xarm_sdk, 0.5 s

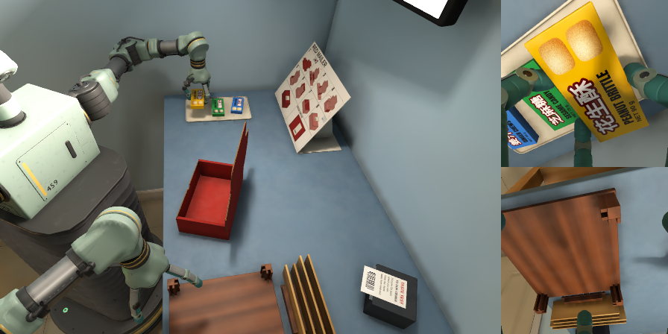R 500 -146 156, 18 8 -98, 16 98 11, 142, tips 0 -82 147, 71 41 147, -70 41 147. L 187 642 80, 0 0 -100, -90 -44 0, 64, tips 0 47 147, 31 -19 146, -31 -20 146. Base. Camera 750 -346 870, -20 64 -74, 93 36 5
right.set_servo_cartesian([499.8, -146.2, 155.7, 173.4, 9.5, 169.5])
right.set_gripper_position(850)
right.move_thumb(0.0, -82.3, 146.5)
right.move_index(70.5, 40.6, 146.7)
right.move_middle(-70.5, 40.8, 146.5)
left.set_servo_cartesian([186.6, 642.1, 79.9, -179.8, 0.1, -63.7])
left.set_gripper_position(384)
left.move_thumb(0.0, 47.1, 146.7)
left.move_index(31.1, -19.4, 145.9)
left.move_middle(-30.8, -20.0, 146.1)
base.move(0.0, 0.0, 0.0)

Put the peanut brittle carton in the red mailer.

right.set_servo_cartesian([499.8, -146.1, 155.7, 173.4, 9.5, 169.5])
right.move_thumb(0.0, -82.6, 146.8)
right.move_index(70.0, 40.4, 146.9)
right.move_middle(-69.9, 40.4, 146.7)
left.set_servo_cartesian([212.5, 598.7, 121.7, -179.8, 0.1, -87.3])
left.set_gripper_position(297)
left.move_thumb(0.0, 35.1, 145.2)
left.move_index(28.2, -11.7, 144.7)
left.move_middle(-28.2, -10.4, 144.3)
base.move(0.0, -0.1, 0.0)
